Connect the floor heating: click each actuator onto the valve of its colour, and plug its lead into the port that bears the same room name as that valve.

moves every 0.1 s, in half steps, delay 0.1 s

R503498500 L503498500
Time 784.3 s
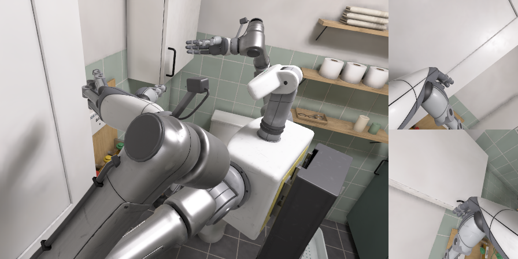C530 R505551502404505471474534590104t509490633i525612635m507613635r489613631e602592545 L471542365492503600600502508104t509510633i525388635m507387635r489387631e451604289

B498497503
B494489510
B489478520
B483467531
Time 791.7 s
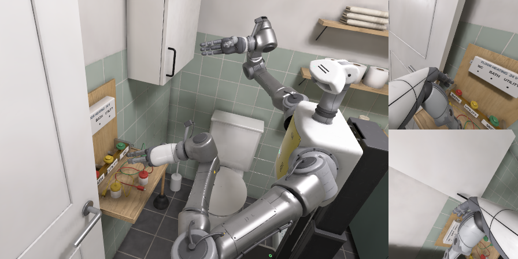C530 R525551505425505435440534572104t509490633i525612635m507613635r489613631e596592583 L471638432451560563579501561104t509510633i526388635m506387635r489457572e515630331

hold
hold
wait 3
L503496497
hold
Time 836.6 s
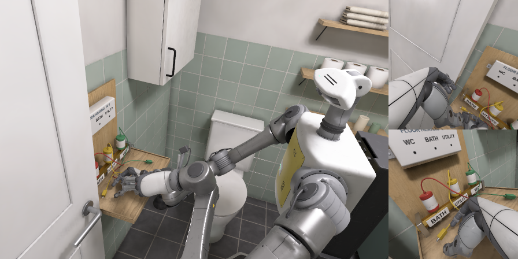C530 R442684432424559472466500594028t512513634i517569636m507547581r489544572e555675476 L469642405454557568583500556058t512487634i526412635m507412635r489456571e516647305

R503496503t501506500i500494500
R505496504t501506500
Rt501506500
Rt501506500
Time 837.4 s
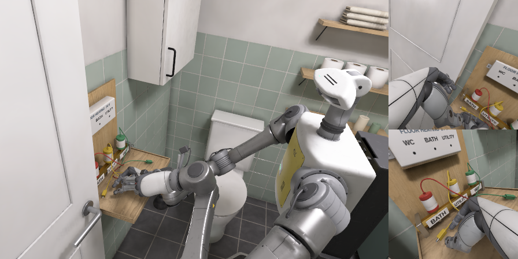C530 R442683433424559472466500594011t515527634i517561636m507547581r489544572e555675476 L469642405454557568583500556058t512487634i526412635m507412635r489456571e516647305

R490496497500498500500t501506500
R478496492500496500500t501505500
R469498491500494500500t501505500e475476496
R466498491500492500500t501505500
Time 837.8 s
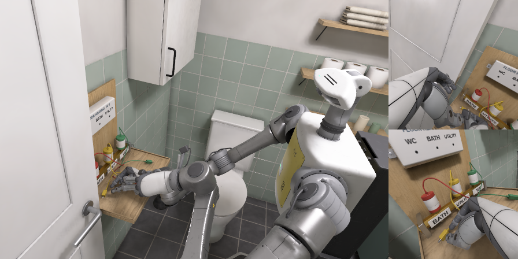C530 R439683431425559471464500593003t516535634i517560636m507547581r489544572e552672475 L469642405454557568583500556058t512487634i526412635m507412635r489456571e516647305

R468500492499492502500t501505500
R477504494t500502500i501495499m500500499r500500499
R488510496t500502500i500500499
R498510499i500501500
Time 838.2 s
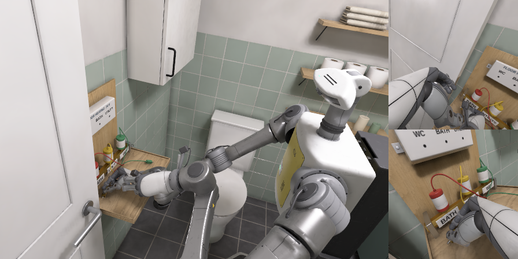C530 R432684429426558468460500592000t517540634i518558636m507547580r489544571e550669473 L469642405454557568583500556058t512487634i526412635m507412635r489456571e516647305

R507506501
R519502502
R527502504
R533502503
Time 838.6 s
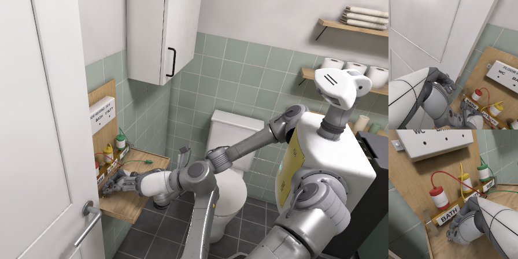C530 R433685429425558468460500592000t517542634i517560636m507547580r489544571e550670473 L469642405454557568583500556058t512487634i526412635m507412635r489456571e516647305

R534502502
R533500501
R528498500e510508510
R524494502
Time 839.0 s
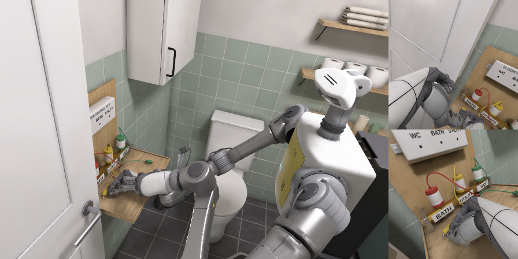C530 R439686429426558468460500592000t517541634i518560636m507547580r489544571e554674475 L469642405454557568583500556058t512487634i526412635m507412635r489456571e516647305

R521488506
R528484513
R545484518
R552486521 Lt500498500
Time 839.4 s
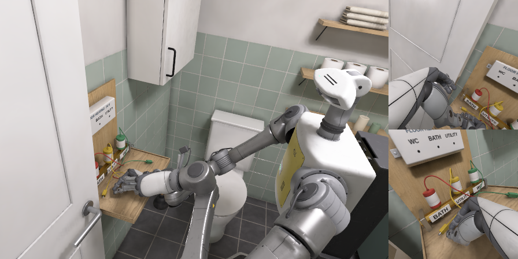C530 R444684430426558468460500592000t517541634i518560636m507547580r489544571e557676478 L469642405454557568583500556059t512488634i526412635m507412635r489456571e516647305

R547490522
R530494514e513506518
R515498507
hold
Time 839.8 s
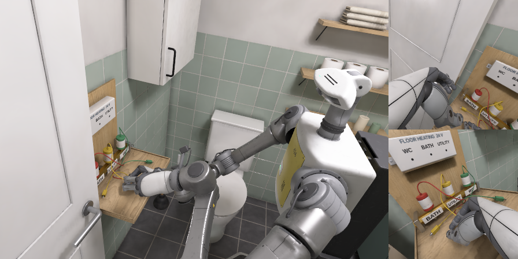C530 R453682434426558468460500592000t517541634i518560636m507547580r489544571e562679483 L469642405454557568583500556058t513486634i526412635m507412635r489456571e517647305

hold
hold
hold
R495488496500508500500
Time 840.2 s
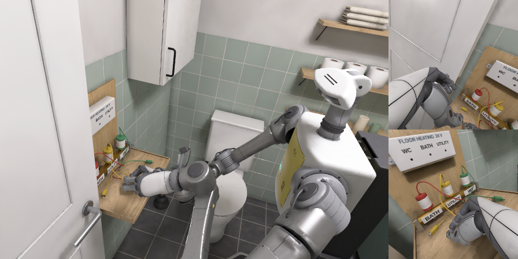C530 R453682434426558468460500592000t517541634i518560636m507547580r489544571e562679483 L469642405454557568583500556058t513486634i526412635m507412635r489456571e517647305

R489478491500518500500
R479470481500532500500
R470470473501544498500e439454410
R466484472501546498500e432438412
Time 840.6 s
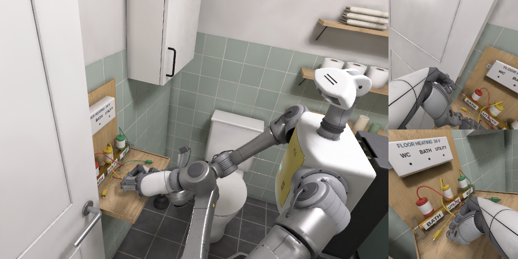C530 R450678432421558479475501597000t517541634i518560636m507547580r489544571e558677475 L469642405454557568583500556050t514479634i526412635m507412635r489456571e517647305

R467502474504544498500e435432418 Lt498513501
R474524482508534499500e453444437 Lt497518501
R480536489514524498500e463456453 Lt495527502
R488532493e473464460 Lt496524501
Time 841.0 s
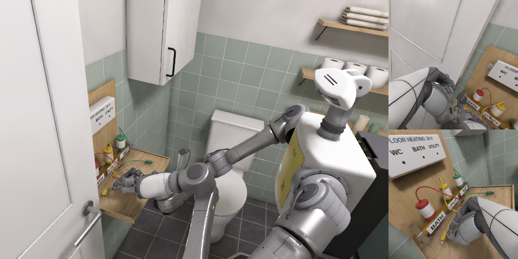C530 R443681428419558494497505600000t517541634i518560636m507547580r489544571e547666463 L469642405454557568583500556057t513486634i526412635m507412635r489456571e517647305

R494518501e482476481 Lt500503500
Lt501495500
hold
Lm500502500
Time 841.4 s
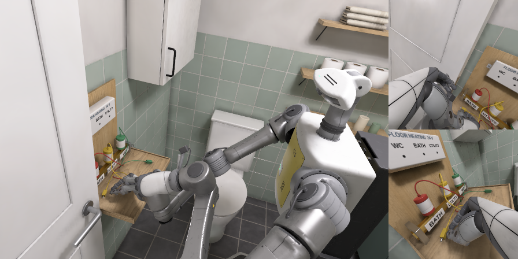C530 R441683428419558500500500600000t517541634i518560636m507547580r489544571e545664461 L469642405454557568583500556061t512489634i526412635m507411635r489456571e516647305

hold
Lm500503500
hold
Lm500504499
hold
R502496504 Lm500504499
R504488508501494498500e494494521
R504478514501484498500e495496547 Lm500504500
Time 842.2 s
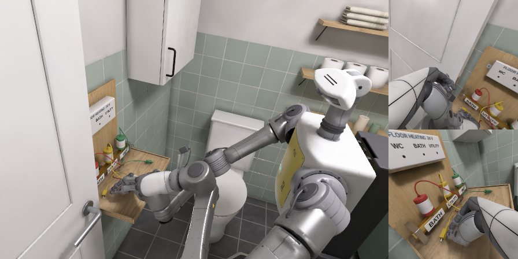C530 R442683429419558500500500600000t517541634i518560636m507547580r489544571e545664463 L469642405454557568583500556058t513486634i526412635m507412635r489456571e516647305

R507468523501470498500e502500581 Lm500502500
R509466530498458499500 Lm500499500
R509478530498456499500 Lm500497500
R504498524500462500500
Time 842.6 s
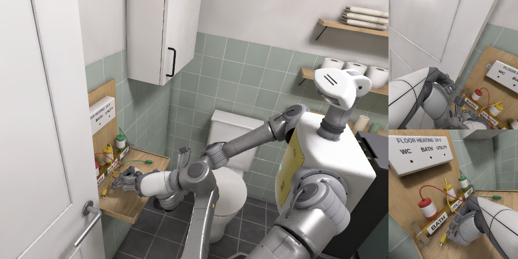C530 R442678432421559484481500598000t517541634i518560636m507547580r489544571e546664477 L469642405454557568583500556057t513486634i526412635m507415635r489456571e516647306

R497520513502474501500
R492532504500486500500
R493528499e500500503
R498516499
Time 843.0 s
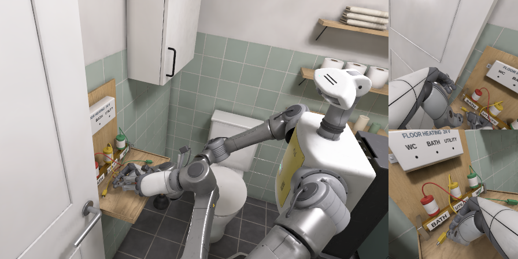C530 R442681434426560469462500592000t517541634i518560636m507547580r489544571e549666488 L469642405454557568583500556058t513486634i526412635m507412635r489456571e517647305

R502506501
hold
hold
hold
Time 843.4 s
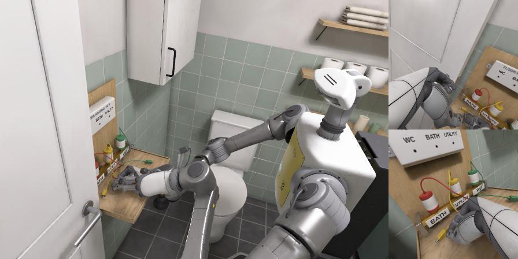C530 R441684434426560469461500592000t517541634i518560636m507547580r489544571e549666488 L469642405454557568583500556058t513486634i526412635m507412635r489456571e517647305

hold
R494496498
R485496493499500502500
R474494487
R467496487
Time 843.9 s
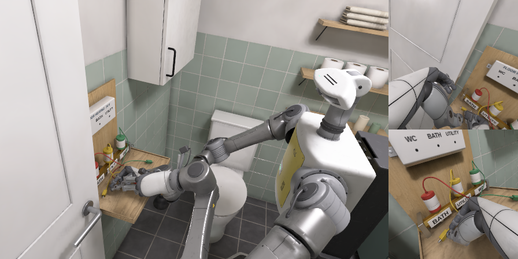C530 R439684433426559469461500592000t517541634i518560636m507547580r489544571e548665486 L469642405454557568583500556058t513486634i526412635m507412635r489456571e517647305

R468498485499498502500
R475502490
R487506494
R497510497
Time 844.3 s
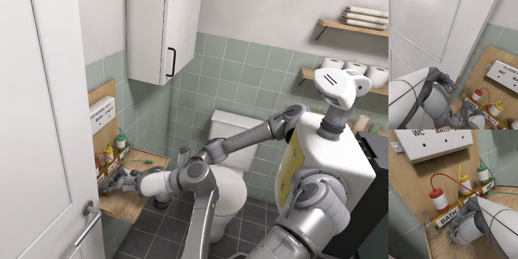C530 R432684430426559468460500592000t517541634i518560636m507547580r489544571e545663481 L469642405454557568583500556058t513486634i526412635m507412635r489456571e516647305

R507508501
R514502501
R523502503e506504512
R529502503
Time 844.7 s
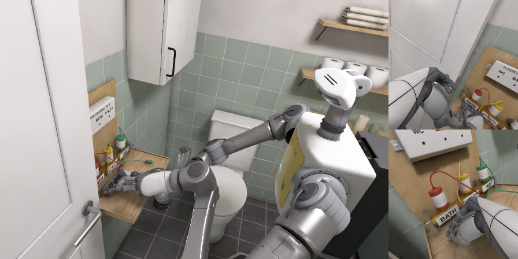C530 R433685429425558468460500592000t517542634i518560636m507547580r489544571e545663480 L469642405454557568583500556058t513486634i526412635m507412635r489456571e516647305

R533502501
R534502499
R534502499
R533498501
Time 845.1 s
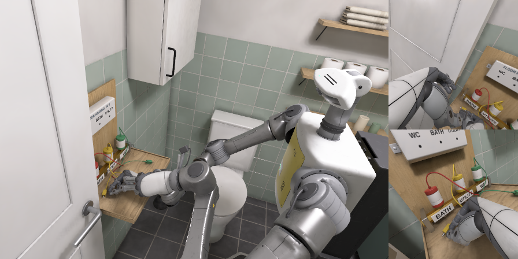C530 R440686429426558468460500592000t517541634i518560636m507547580r489544571e548666483 L469642405454557568583500556058t513486634i526412635m507412635r489456571e517647305

R533496501
R533498501e510508513
R528498500
R524496502
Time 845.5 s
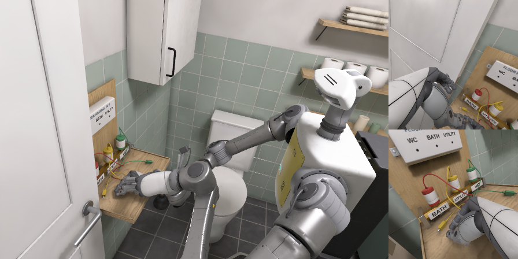C530 R447686429425558468461500592000t517541634i518560636m507547580r489544571e551669486 L469642405454557568583500556058t513486634i526412635m507412635r489456571e516647305

R520490503
R522484508
R536484516
R551488523
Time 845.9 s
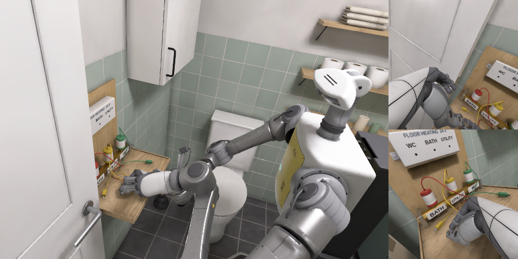C530 R450684430426558468461500592000t517541634i518560636m507547580r489544571e553670488 L469642405454557568583500556058t513486634i526412635m507412635r489456571e516647305

R549490522e523510532
R539494518
R521496509
hold
